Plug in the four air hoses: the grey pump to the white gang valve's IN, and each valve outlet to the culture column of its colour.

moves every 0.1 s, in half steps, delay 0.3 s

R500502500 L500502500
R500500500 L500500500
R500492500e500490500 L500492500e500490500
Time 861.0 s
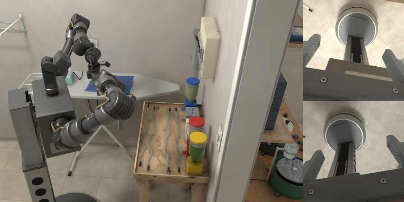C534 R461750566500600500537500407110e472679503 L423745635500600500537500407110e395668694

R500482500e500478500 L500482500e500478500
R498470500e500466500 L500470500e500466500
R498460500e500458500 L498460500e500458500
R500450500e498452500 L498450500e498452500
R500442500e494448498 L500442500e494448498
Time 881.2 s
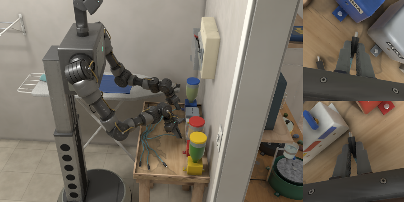C534 R548814616546589495458517411011e459769573 L551814687545589506543484411011e455770714

R503504568506464496500 L500502480494540496500
R501504544506474498500 L500504482494538496500
R500502526504484498500 L498504486496534496500
R498502512502492498500 L500504490496526496500
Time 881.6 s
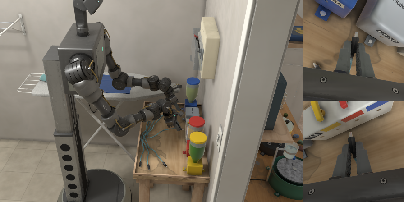C534 R549814636548587513487522403011e459768583 L551814683547587488514479403011e450773706

R500502504 L500504494498518498500
L500502496
hold
hold
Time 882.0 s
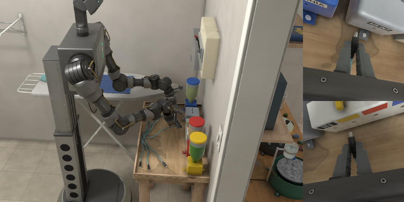C534 R549814639548586518494524403011e459768585 L551814681546586478497477403011e451773703

R502504504 L500504494
R504504512 L504506488
R510506524 L508508476
R515508532 L511508468
R518510530 L513508468
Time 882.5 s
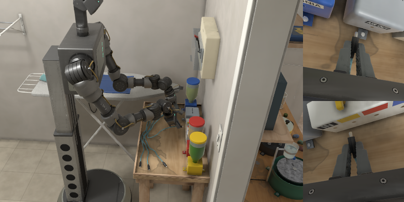C534 R549814640548586518494524403011e459768585 L551814680546586477495476403011e451772702

R520508524 L518506474
R522504512 L522504484
R524502504 L524502492
R526500498 L526502498
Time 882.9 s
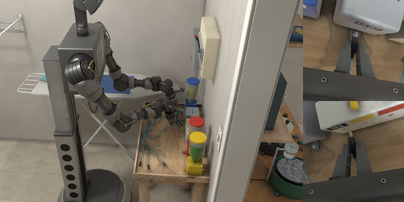C534 R552816645548586518494524403011e463765590 L554816674546586477495477403011e454771701

R534502497 L532502497
R538504497 L538504499498500498500
R544504497 L542504499
R546504497 L544504499
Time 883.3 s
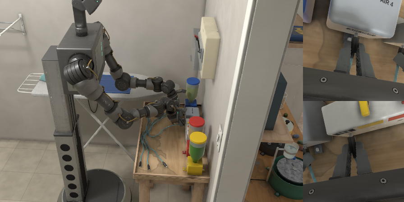C534 R554816646547586518494523403011e466763592 L556816673545586477494477403011e458769701

R542504497 L542504499
hold
hold
R534504497 L532504499
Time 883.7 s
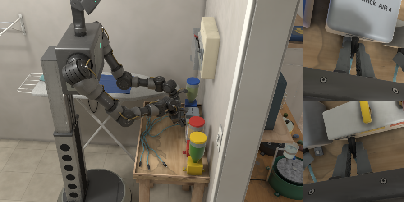C534 R555816646546587518494523403011e468761594 L557816673544587476494476403011e461768701

R528504498 L526504500
R518504498 L516504500
R508504498 L508504500
R500504498502502496500 L502504500
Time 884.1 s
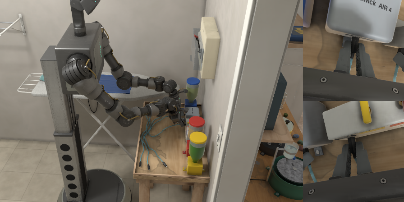C534 R555816646546587518494523403011e468762593 L557816673544587476494476403011e460768701

R496504498 L496504500
R496502498
hold
R496502498
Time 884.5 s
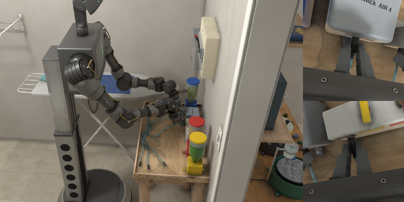C534 R555816646547586518494524403011e466763592 L557816673545586476494476403011e458770701

hold
hold
R498500500500500500500
hold
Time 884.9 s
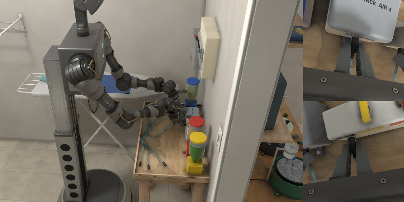C534 R555816646548586519494524403011e465764592 L557816673546585476494476403011e457770701

hold
hold
R498500500
hold
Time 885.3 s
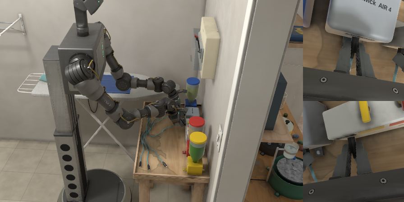C534 R555816646548586519494524403011e465764592 L557816673546585476494476403011e457770701

hold
hold
R498502500500500500516 L494504502500500502516
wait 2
L496502500
R500500500
hold
